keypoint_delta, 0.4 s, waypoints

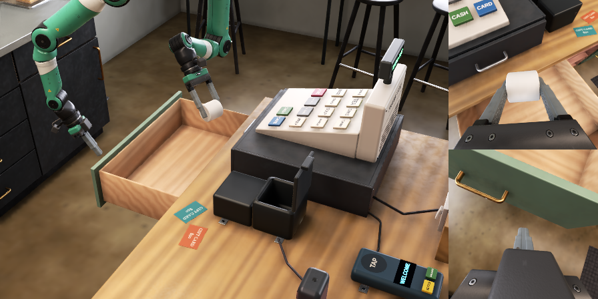R -466 1180 1639, 48 87 -7, -13 0 -99, 0. L -46 962 1568, 42 77 -48, -76 0 -65, 57. Base. Camera 1270, 0 58 81, 100 1 0

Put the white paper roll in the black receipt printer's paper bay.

R500500500 L502496494508499504499499499 B500500500
